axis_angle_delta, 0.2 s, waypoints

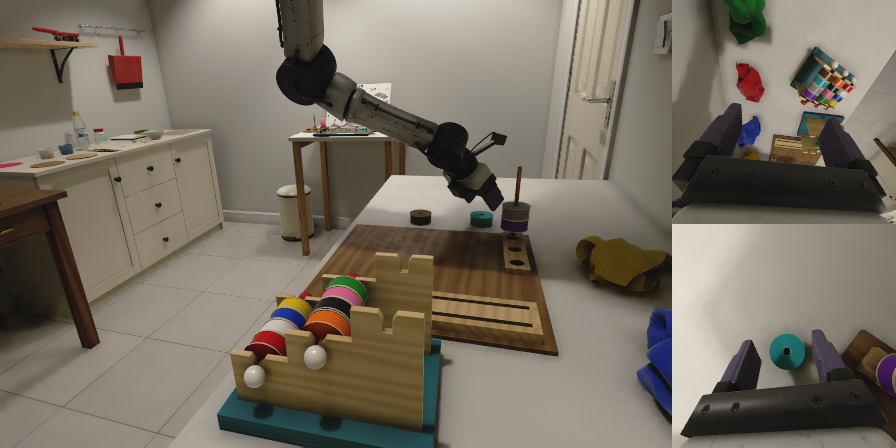R -307 25 65, -45 45 -77, 70 71 0, 64. L 606 136 402, 0 0 -100, 0 -100 0, 94. Base. Camera 654 6 356, -88 -31 -35, -32 95 -6

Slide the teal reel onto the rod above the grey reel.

right position: 0.1 -0.1 -0.5
